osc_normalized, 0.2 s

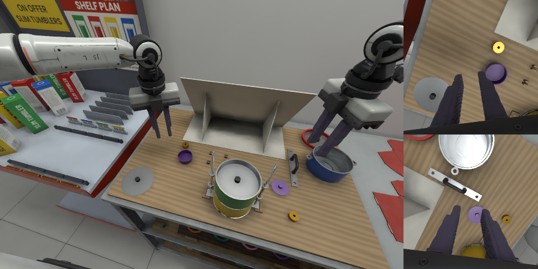R 514 -231 187, -1 0 -100, -95 -31 1, 36. L 512 231 140, 0 0 -100, 48 -88 0, 26. Base. Head 13 45. Camera 149 18 531, 69 15 -71, 22 -98 0

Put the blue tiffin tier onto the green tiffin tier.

[0.123, -0.216, -0.126, -0.004, -0.011, -0.160, 0.45, 0.000, 0.000, 0.000, 0.000, 0.000, 0.000, 0.59, 0.000, 0.000, 0.000, 0.000, 0.000]
